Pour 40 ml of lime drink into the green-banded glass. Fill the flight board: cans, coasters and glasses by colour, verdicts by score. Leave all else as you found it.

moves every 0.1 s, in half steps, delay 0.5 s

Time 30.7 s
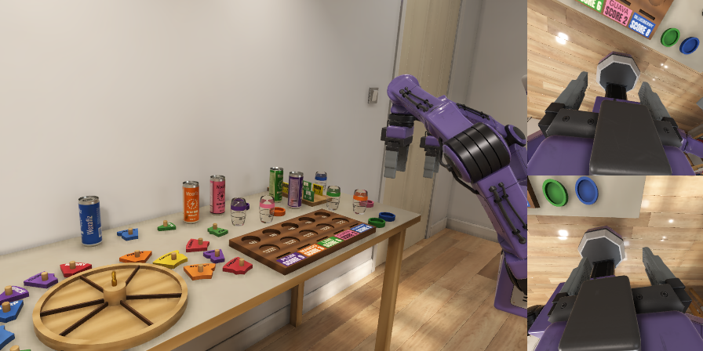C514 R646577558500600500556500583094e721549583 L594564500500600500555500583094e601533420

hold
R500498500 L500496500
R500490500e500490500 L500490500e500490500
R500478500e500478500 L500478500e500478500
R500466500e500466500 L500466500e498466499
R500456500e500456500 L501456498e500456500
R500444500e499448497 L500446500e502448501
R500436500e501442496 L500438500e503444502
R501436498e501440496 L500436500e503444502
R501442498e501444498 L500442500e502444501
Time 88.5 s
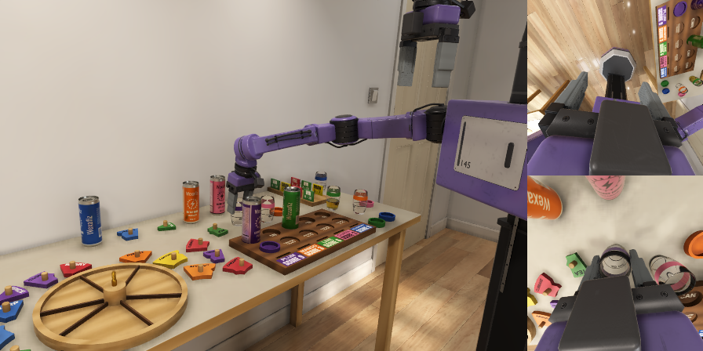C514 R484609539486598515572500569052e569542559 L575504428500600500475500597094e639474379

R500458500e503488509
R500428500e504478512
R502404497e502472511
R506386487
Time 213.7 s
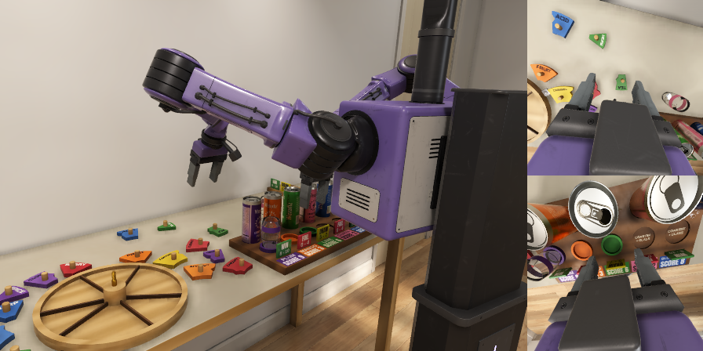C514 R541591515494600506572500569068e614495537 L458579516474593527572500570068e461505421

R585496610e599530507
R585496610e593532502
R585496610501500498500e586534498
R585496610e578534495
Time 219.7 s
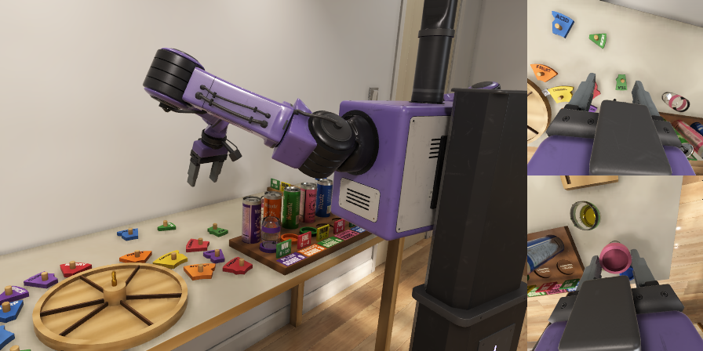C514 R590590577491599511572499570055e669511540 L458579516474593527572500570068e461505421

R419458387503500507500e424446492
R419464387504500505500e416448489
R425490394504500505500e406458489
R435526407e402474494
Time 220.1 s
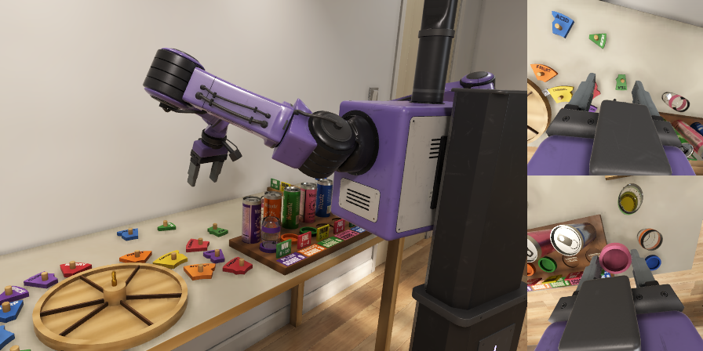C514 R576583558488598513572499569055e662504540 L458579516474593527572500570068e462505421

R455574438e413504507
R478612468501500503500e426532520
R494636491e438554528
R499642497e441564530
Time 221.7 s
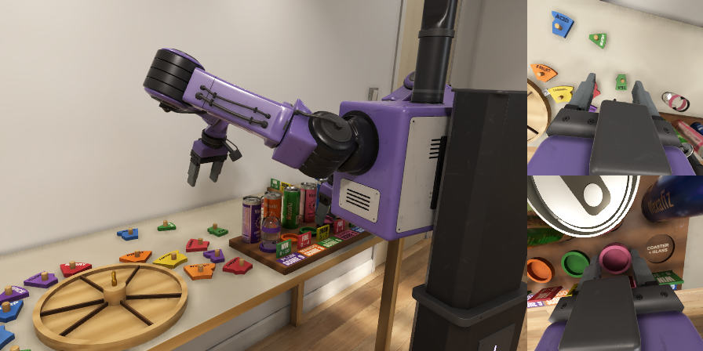C514 R553611527483597518572500569055e622505544 L458579516474593527572500570068e462505421

R502512497
R504508493496500495500
R503506495491500492500
R501504498485500487500
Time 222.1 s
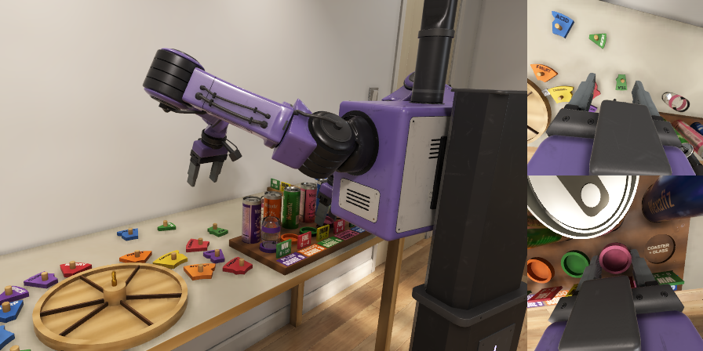C514 R554611527483597517572500569055e623506545 L458579516474593527572500570068e462505421

R500506500484500484500
R499506502486500485500
hold
R500502500493500496500
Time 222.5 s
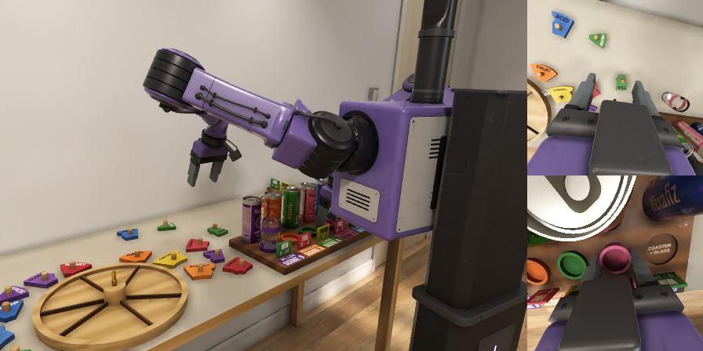C514 R554614527484597516572500569055e622507545 L458579516474593527572500570068e462505421

hold
hold
hold
R500500500500500500512
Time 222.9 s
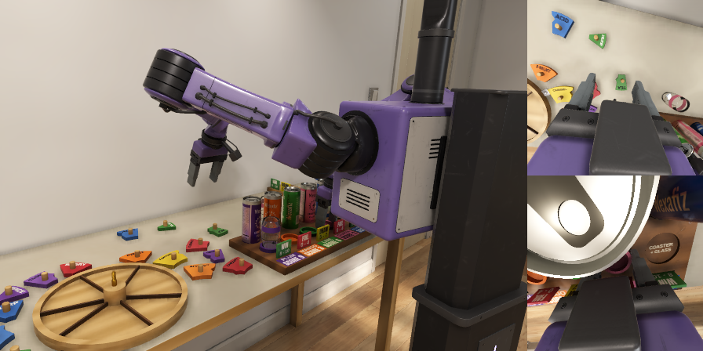C514 R554614527492599508572500569055e621508545 L458579516474593527572500570068e462505421

hold
hold
hold
R500496500
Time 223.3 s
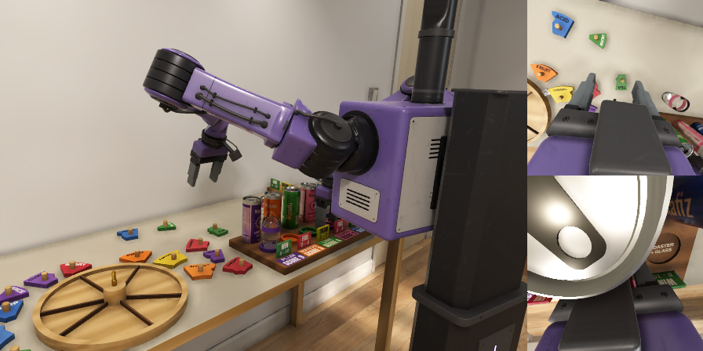C514 R554615527494600505572501569055e621509545 L458579516474593527572500570068e462505421

R500476500
R502450501e521474495
R513424509e543460493
R531414519e568458493
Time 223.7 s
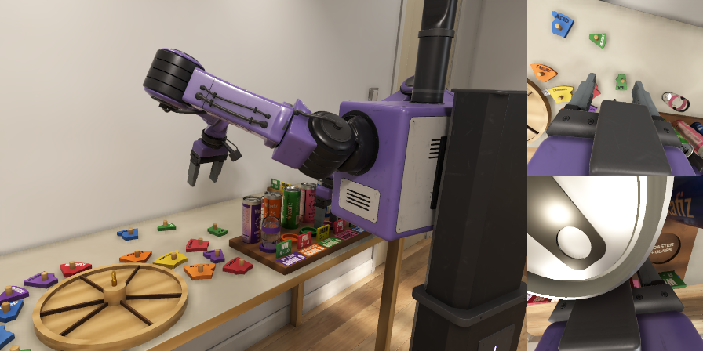C514 R554615527494600505572501569067e621509545 L458579516474593527572500570068e462505421

R564434538e596470497
R591462554501498498500e618490500
R612488566e634508499
R620498572e642518490
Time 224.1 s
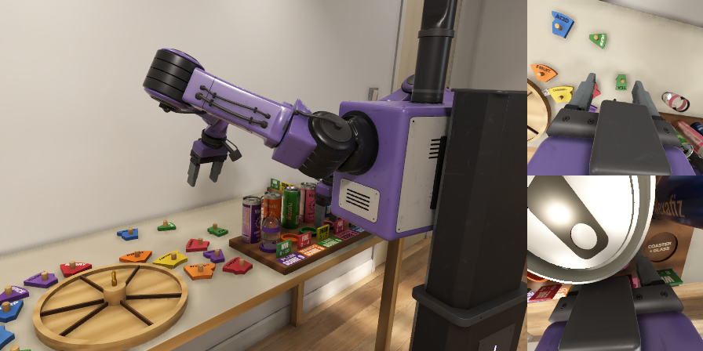C514 R554612527494600505572501569067e622507545 L458579516474593527572500570068e462505421

R622502573e644528479
R622502573e644536469
R622504573503500499500e639546459
R623504571e634556448
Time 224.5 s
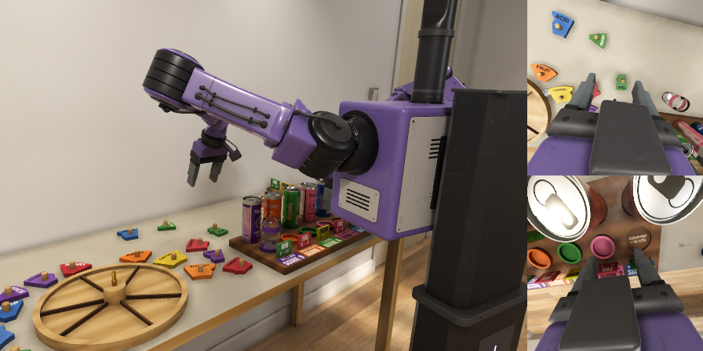C514 R562600532494600505572501569067e636502544 L458579516474593527572500570068e461505421

R622504573e625566440
R620508569e614576435
R606526562
R587546549
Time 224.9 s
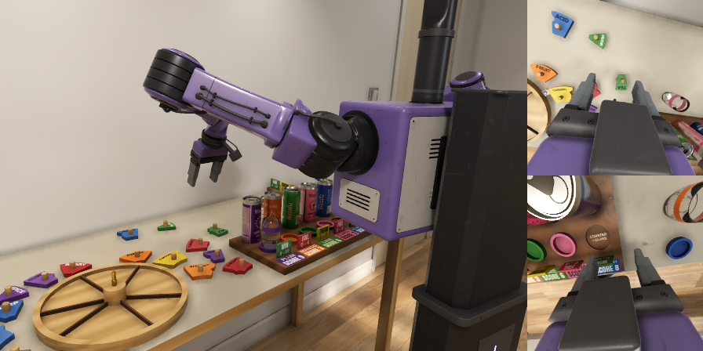C514 R583599544494600505572501570067e661506542 L458579516474593527572500570068e461505421

R557558534
R531556519
R512538508
hold
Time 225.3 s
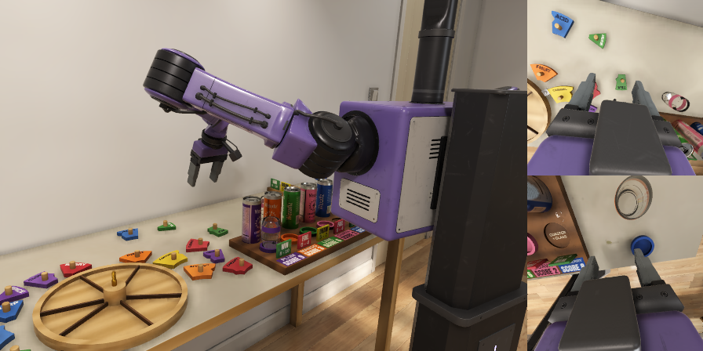C514 R603600556493600506572501570067e683517532 L458579516474593527572500570068e461505421

hold
hold
hold
R501520498500500500505
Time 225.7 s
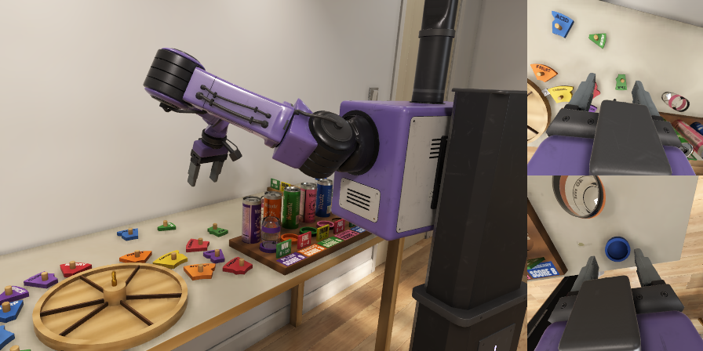C514 R614608563494600506572500570067e690525527 L458579516474593527572500570068e461505421

R504540498
R504548498
R503542499
R500526500
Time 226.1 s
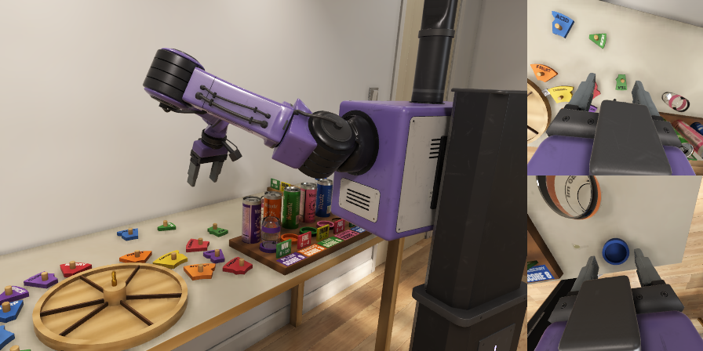C514 R615610563494600506572500570067e689525528 L458579516474593527572500570068e461505421

hold
hold
hold
R500500500500500500494
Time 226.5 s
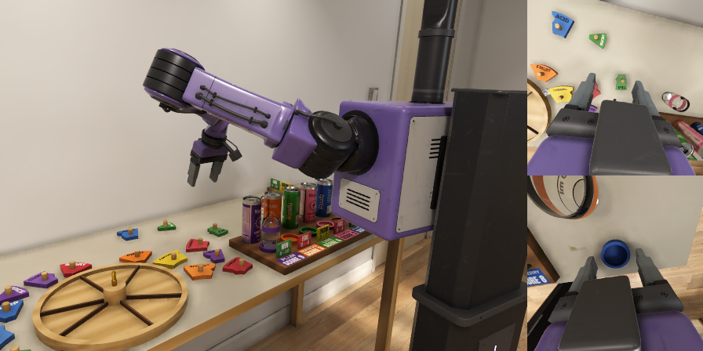C514 R615615563494600506572500570072e688524529 L458579516474593527572500570068e461505421

hold
R500500500500500500494
hold
R500500500500500500494
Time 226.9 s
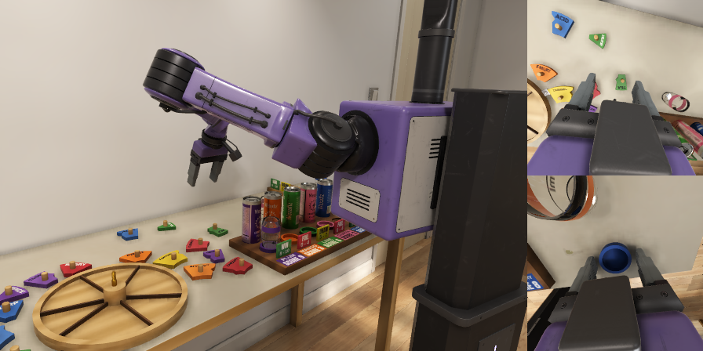C514 R615618563494600506572500570072e686524531 L458579516474593527572500570068e461505421

hold
R500498500500500500494
hold
R500496500
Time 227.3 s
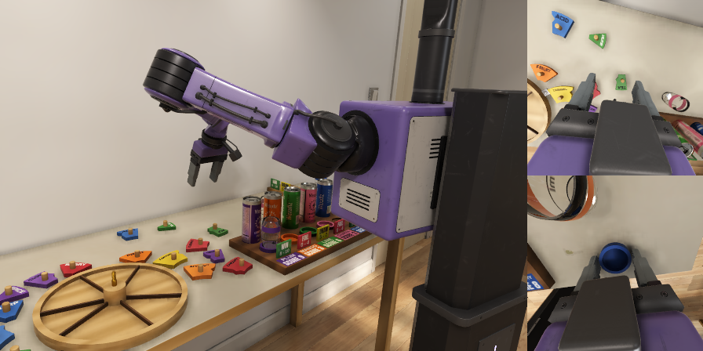C514 R615618563494600506572500570060e686524531 L458579516474593527572500570068e461505421

R501480498
R500460500
R497430498
R486408493502500501500
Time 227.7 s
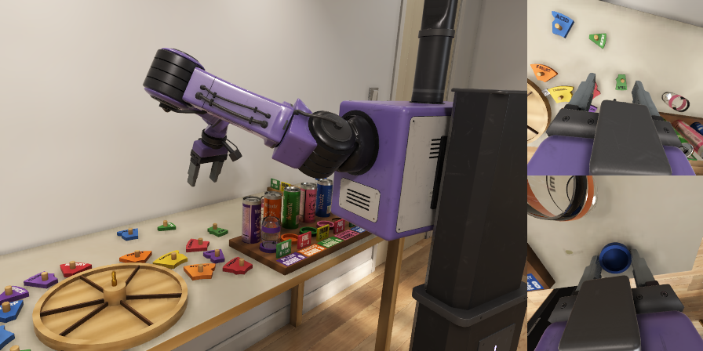C514 R615618563494600506572500570055e686524531 L458579516474593527572500570068e461505421

R460404480503500502500e504488493
R430416467504500505500
R405442455506500506500
R388466448507500507500
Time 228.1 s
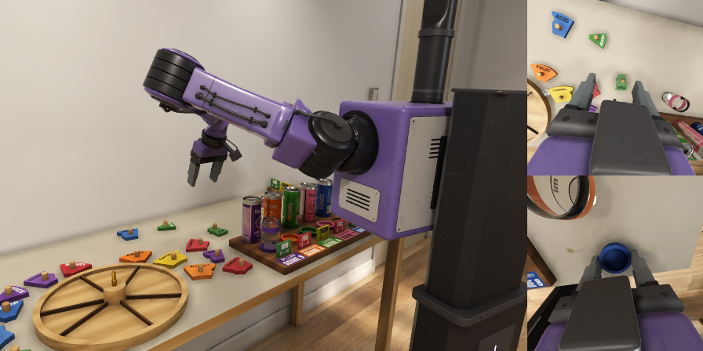C514 R615616563494600506572500570055e688524529 L458579516474593527572500570068e461505421

R381480444509500508500e403426555
R378488441508500510500e390434551
R378492441508500510500e384444547
R379504443508500510500e375456541
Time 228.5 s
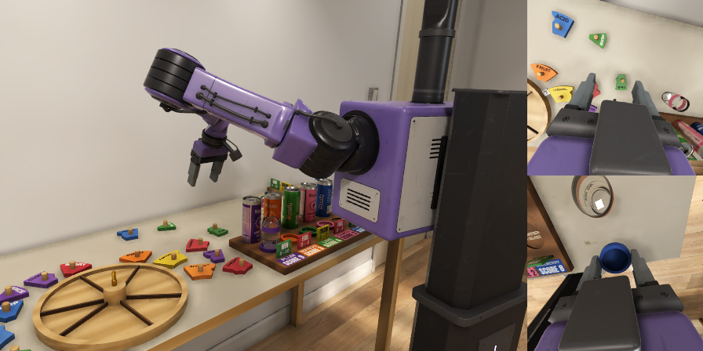C514 R610601561493599508572500570055e689523528 L458579516474593527572500570068e462505421

R392534449506500509500e377478540
R413566458504500508500e383506537
R444584472503500507500e411528532
R471582485
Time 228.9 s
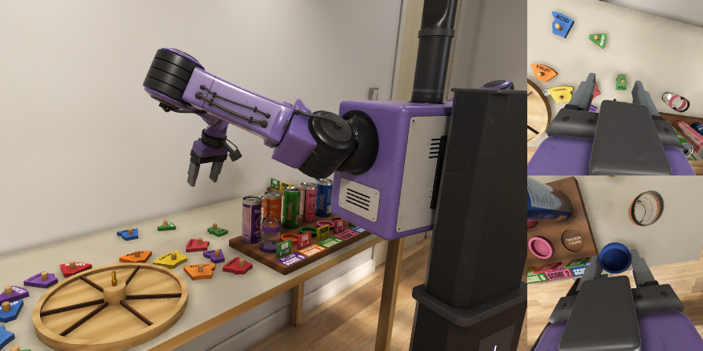C514 R591596552489599513572499569055e674509537 L458579516474593527572500570068e461505421

R491558496
hold
hold
hold
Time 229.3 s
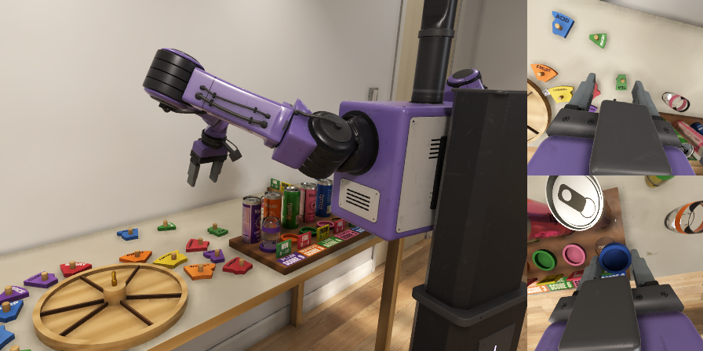C514 R572600543486597517572499569055e652504543 L458579516474593527572500570068e462505421

hold
R502506501
R503510499498500499500
R501514498
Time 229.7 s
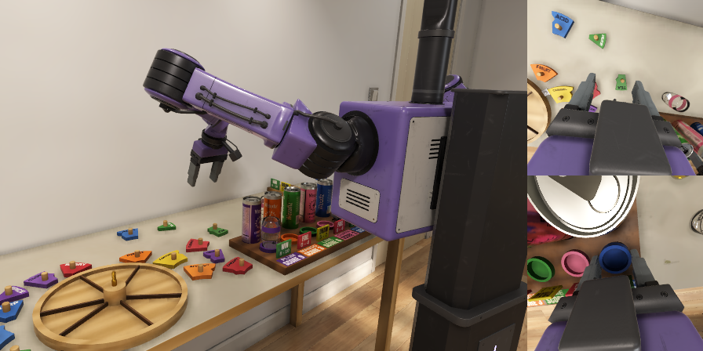C514 R569611541484597518572500569055e645509547 L458579516474593527572500570068e462505421

R501514498
R502512497498500499500
R505508496497500498500
R505506496491500492500
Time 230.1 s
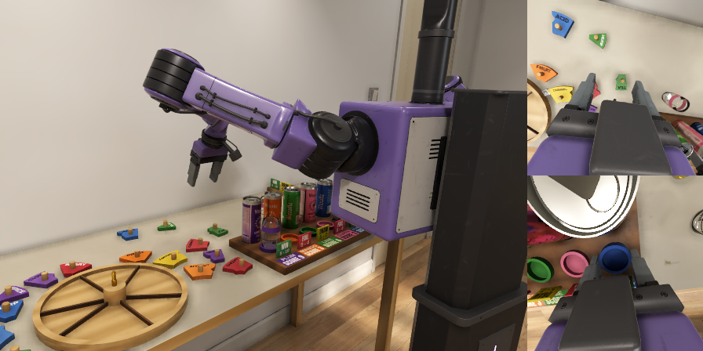C514 R569611542483597518572500569055e645509547 L458579516474593527572500570068e462505421

R501506498487500487500
R500506500484500484500
R500506500484500484500
R500504500
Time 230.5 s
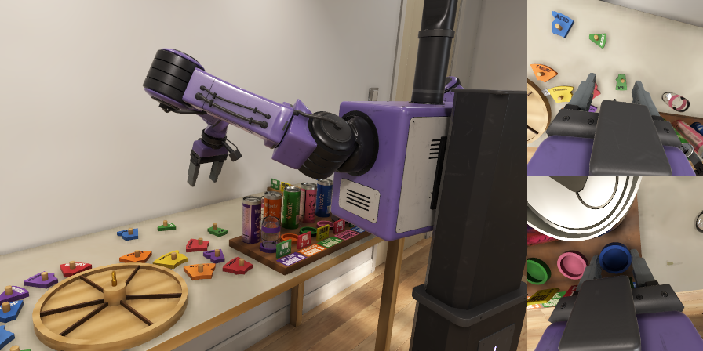C514 R569613541484597517572500569055e644510547 L458579516474593527572500570068e462505421

hold
hold
hold
hold
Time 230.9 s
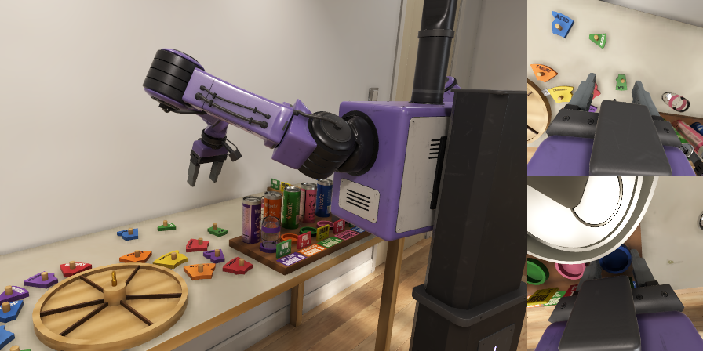C514 R569614541490599511572500569055e641510547 L458579516474593527572500570068e462505421

hold
R500500500500500500512
hold
hold
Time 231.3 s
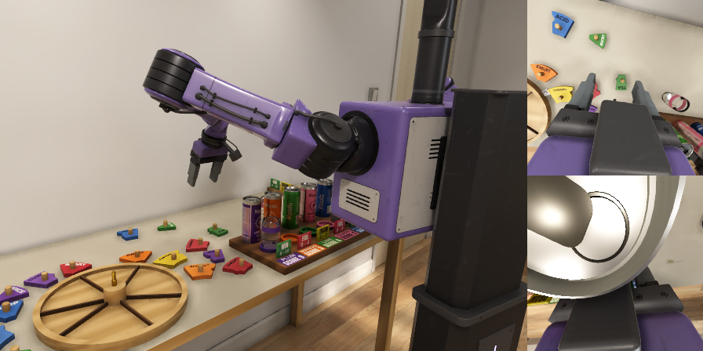C514 R569615541494600506572500569055e639510548 L458579516474593527572500570068e462505421

hold
R500496500
R500476500
R500450500e520480492
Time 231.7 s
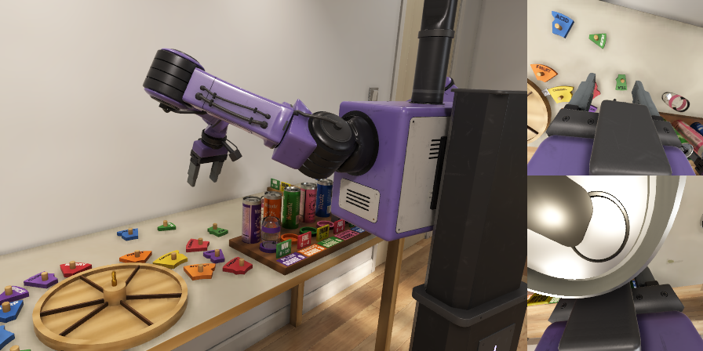C514 R569615541494600506572500569063e639510548 L458579516474593527572500570068e462505421

R502422504e533466486
R508406510498500499500e544462481
R524406533e558468479
R538418557498500496500e571482481
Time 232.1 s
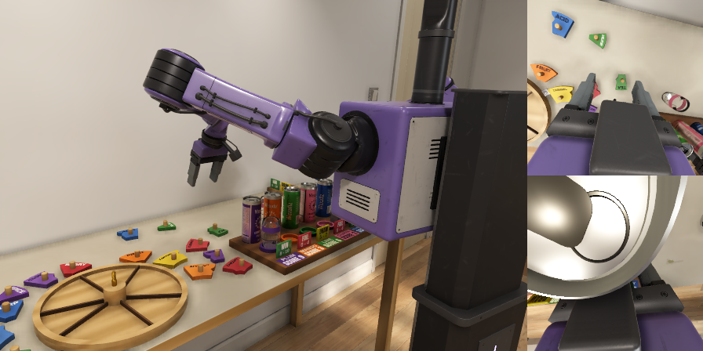C514 R569615541494600506572500569067e639510548 L458579516474593527572500570068e462505421

R555442583496500495500
R565464597494500494500
R569480605494500494500
R571486606494500494500e551524493
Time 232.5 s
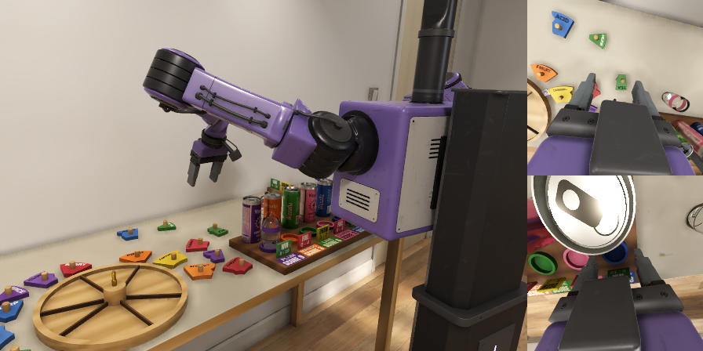C514 R570604542494600506572500569067e644506546 L458579516474593527572500570068e461505421

R569490605496498495500
R568496596496498495500
R549512570
R530526542
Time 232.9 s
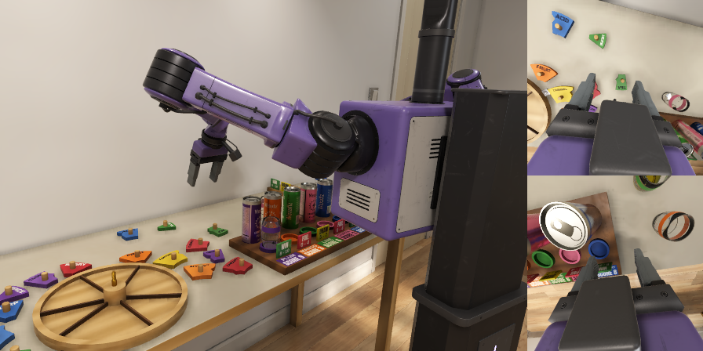C514 R577593553496600504572500569067e656504543 L458579516474593527572500570068e461505421

R512524518
R503514507
hold
hold
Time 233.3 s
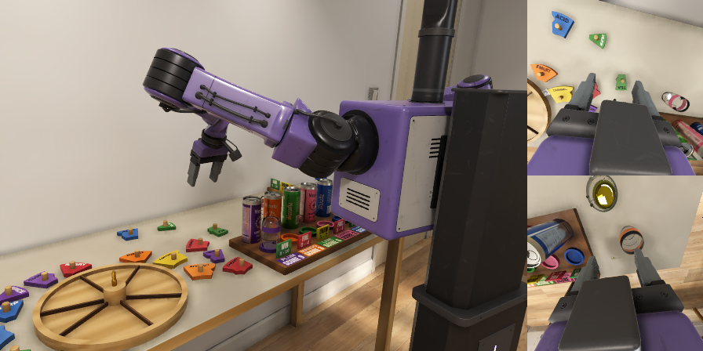C514 R589591571499600501572500570067e663508541 L458579516474593527572500570068e461505421

hold
R502522501500502500505
R503544502
R504564501e489528512
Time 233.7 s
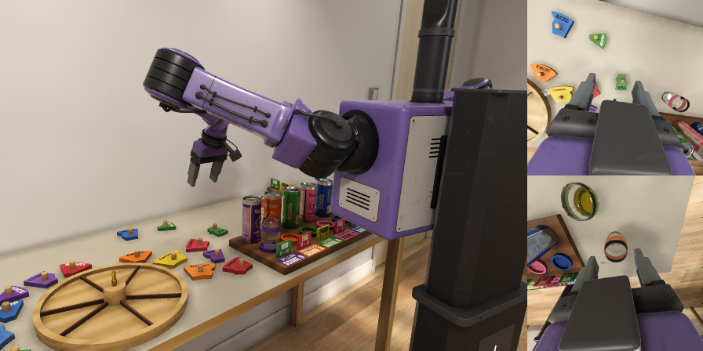C514 R593594576500600500571500570067e664510542 L458579516474593527572500570068e461505421

R503566502e489530512
R502558501
R500544500
R501526498500498500500
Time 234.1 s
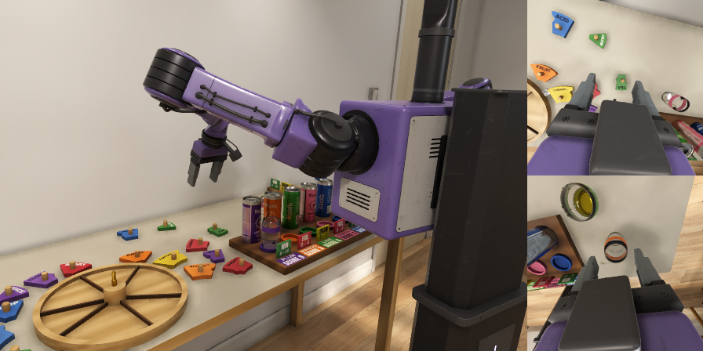C514 R593595576500600501572500570073e664510542 L458579516474593527572500570068e461505421

R499512497
R500504500
hold
hold
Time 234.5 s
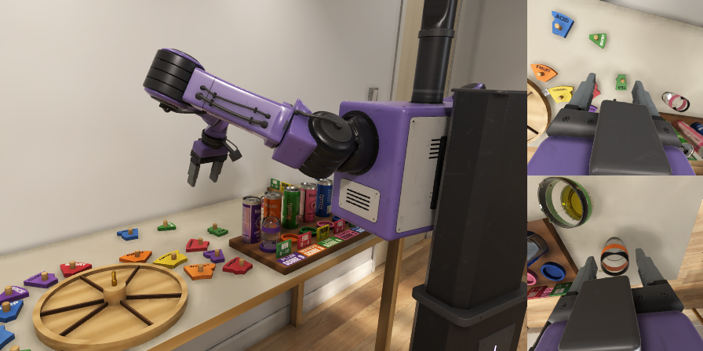C514 R593605577500600500572500569072e662514544 L458579516474593527572500570068e462505421

hold
R500498500500500500494
hold
R500500500500500500494
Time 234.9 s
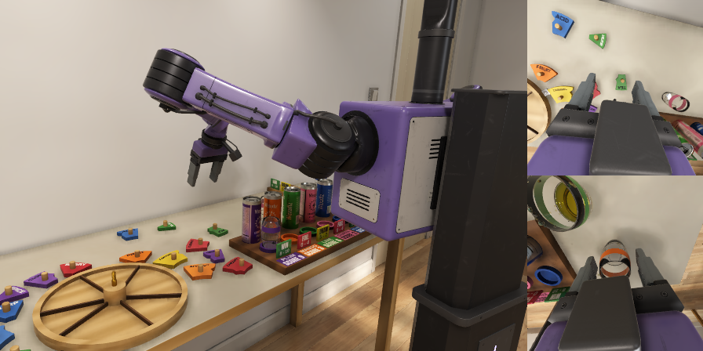C514 R593609576500600500572500570072e661515545 L458579516474593527572500570068e462505421

R500500500
R500500500500500500494
hold
R500500500500500500494
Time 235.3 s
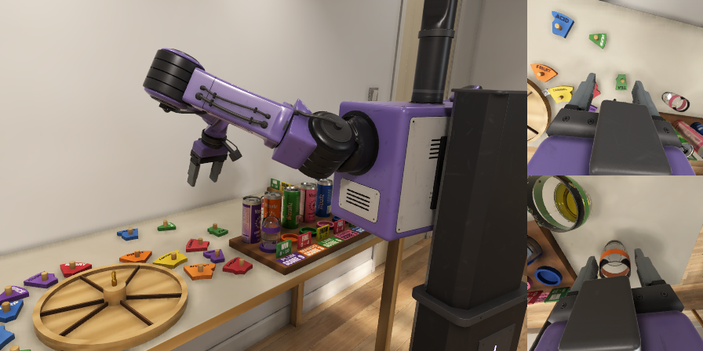C514 R593609577500600500572500570066e661515545 L458579516474593527572500570068e462505421

hold
R500500500500500500494
hold
R500490500
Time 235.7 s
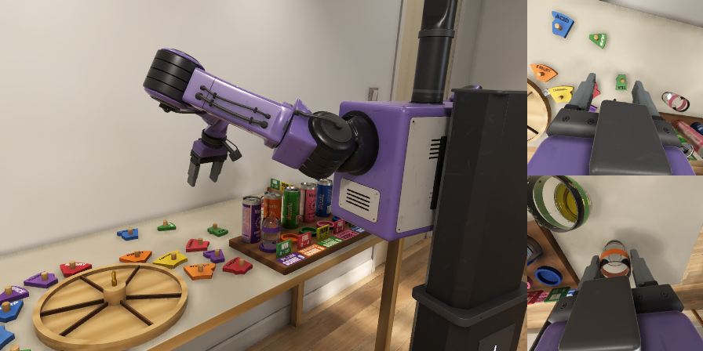C514 R593609577500600500571500570054e661515545 L458579516474593527572500570068e462505421

R500470500
R500440500
R501410498e521470483
R498384499e525462478
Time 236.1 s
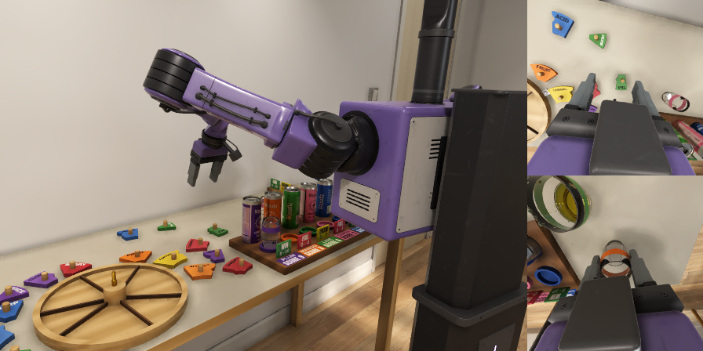C514 R593609577500600500571500570051e661515545 L458579516474593527572500570068e462505421

R498366499e523460477
R493360493e514454476
R485360480e504450476
R465380459
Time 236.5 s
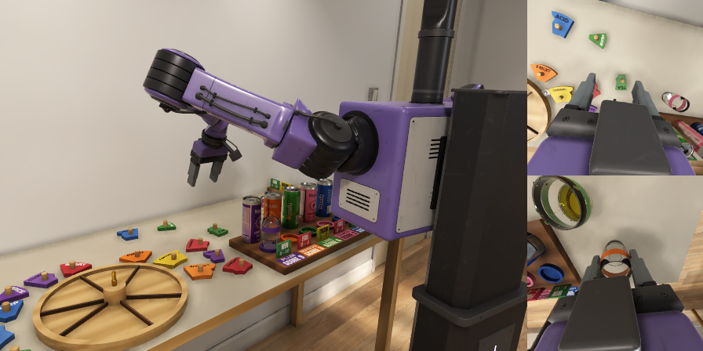C514 R593605577500600500572500570051e662514544 L458579516474593527572500570068e462505421

R443408435
R423448414
R413486400e443460502
R409512395e432470507
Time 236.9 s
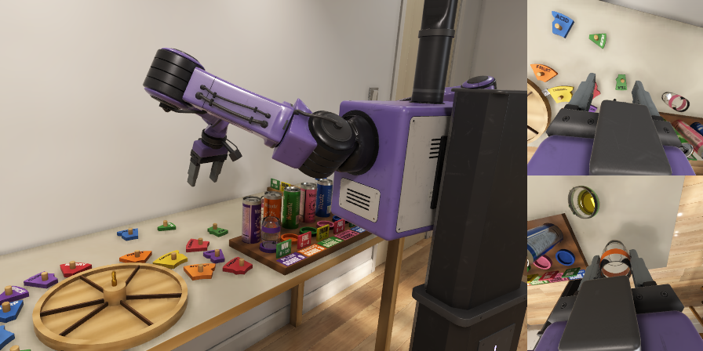C514 R593584577500600500572500570051e666507540 L458579516474593527572500570068e461505421

R408528394e424476509
R408534394499502502500e413478507
R408534394e406480504
R406534393e399482499
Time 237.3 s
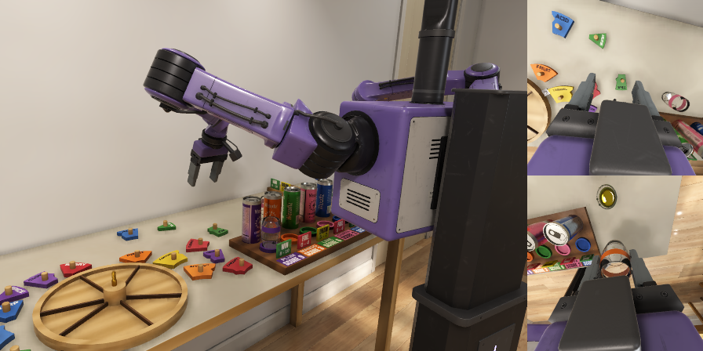C514 R585567567500600500572500570051e662498537 L458579516474593527572500570068e462505421

R406534393e394486493
R406536393e388490487
R408536394e386496483
R408534394e383502476
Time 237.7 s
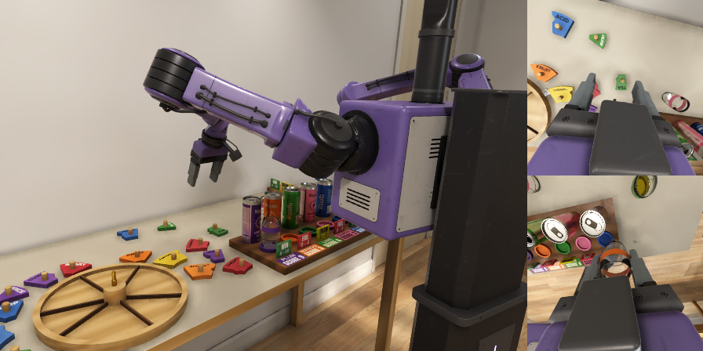C514 R570570550501600500572499570051e649493538 L458579516474593527572500570068e461505421

R406534393e383508469
R405534394e383512462
R405536394e385518456
R414544403e393526454
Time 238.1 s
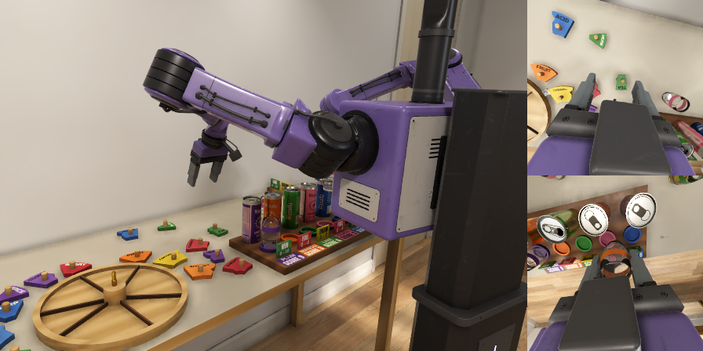C514 R554576532501600500572499569051e631490537 L458579516474593527572500570068e462505421

R428558417e404536459
R448570441e424542470
R469576464e445542482
R486564485e466536494
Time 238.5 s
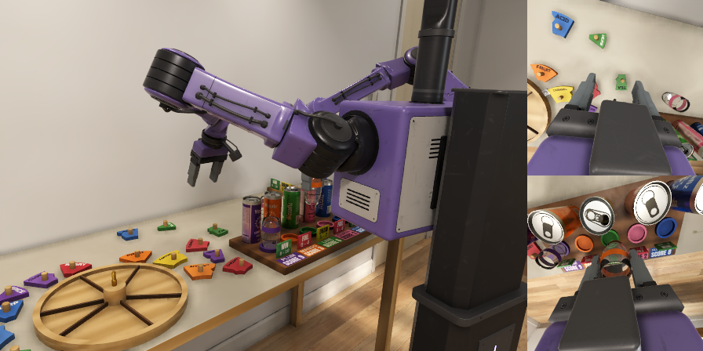C514 R538582515501600500572499569051e612490532 L458579516474593527572500570068e462505421

R495542497
hold
hold
hold
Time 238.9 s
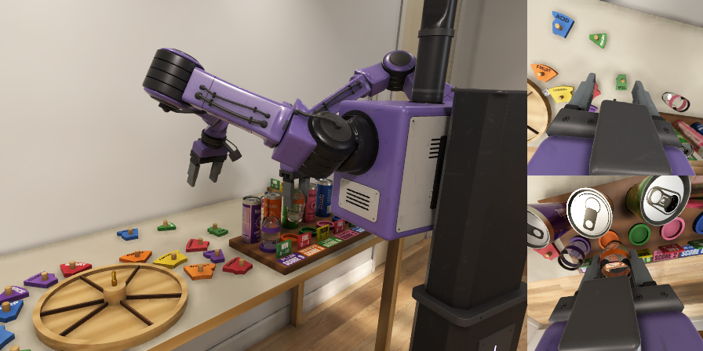C514 R527589501501600500572499569051e595495525 L458579516474593527572500570068e462505421

hold
R500504500
R500510500
R501518498
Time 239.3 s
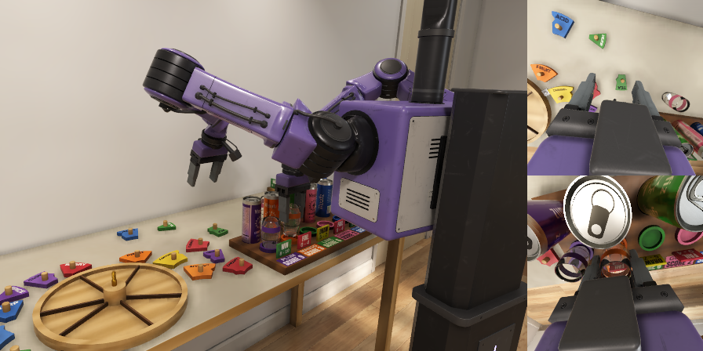C514 R524599498500600500572500569051e590500524 L458579516474593527572500570068e462505421

R501522498
R500520500
R500516500
hold
